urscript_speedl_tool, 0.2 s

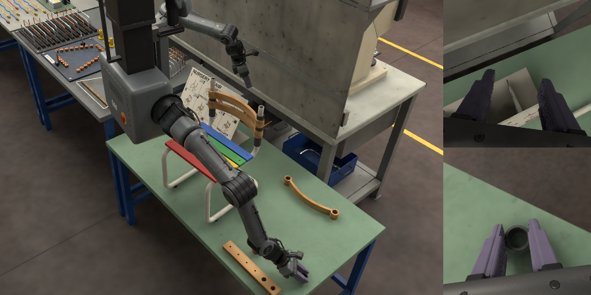R 379 1572 1031, 73 67 -12, -17 1 -99, 30. L 172 1269 1950, 37 93 4, 14 -1 -99, 55. Base. Camera 1593, 2 66 75, 100 -3 0

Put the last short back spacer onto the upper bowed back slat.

speedl(in_tool([0.021, -0.001, -0.020, 0.00, 0.00, 0.00]), a=5) # right
rq_move(255) # right
speedl(in_tool([0.000, 0.000, 0.000, 0.00, 0.00, 0.00]), a=5) # left
rq_move(107) # left
set_base([0.000, 0.000, 0.00])
